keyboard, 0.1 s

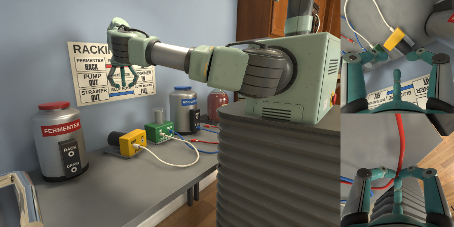R 389 358 1014, 0 100 0, 80 0 -60, 7, tips 0 -12 132, 11 6 132, -7 6 131. L -208 79 853, 0 100 0, -71 0 -70, 44, tips 0 30 133, 26 -15 133, -26 -15 133. Base. Camera 410, -1 24 97, 100 4 0

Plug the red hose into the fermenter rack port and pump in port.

R> d7 r14 w6 x7
